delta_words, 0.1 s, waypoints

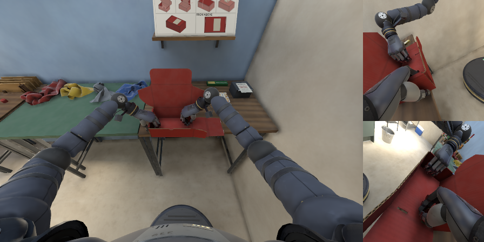R 37 540 459, 1 100 2, -100 1 2, 0, tips 13 40 122, 20 51 123, 4 51 124, -12 49 121, -27 51 109. L -166 537 405, 8 99 -15, -99 7 -8, 14, tips 17 -40 126, 21 -67 124, 4 -71 125, -13 -67 121, -28 -86 110. Base. Head 1 49. Camera 1426, 0 75 66, 100 0 0

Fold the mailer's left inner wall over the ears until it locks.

R left 1 down 13 tipnear 1 open 1t503509498i500498499m500498500r499501500l500500500 L right 2 down 20 near 2 tipnear 3 ccw 1 close 14t499482494i500501500m500500500r500499500l501500500 B500500500 E499500
